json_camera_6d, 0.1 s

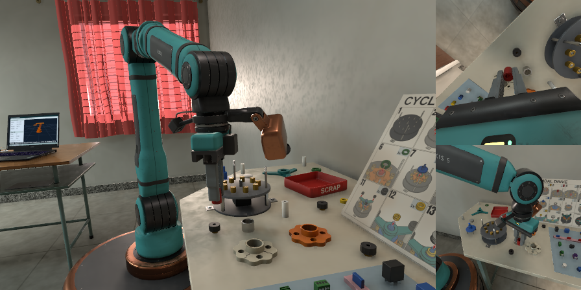R -3 92 543, 6 98 16, 28 -17 94, 19. Camera 282, -6 -98 -17
{"arm": {"position": [-0.003, 0.092, 0.543], "rotation": [-0.957, 0.011, 0.291, 0.285, -0.173, 0.943], "gripper": 0.019}}

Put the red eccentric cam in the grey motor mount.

{"arm": {"position": [0.015, 0.055, 0.593], "rotation": [-0.757, -0.064, 0.650, 0.650, -0.162, 0.742], "gripper": 0.000}}
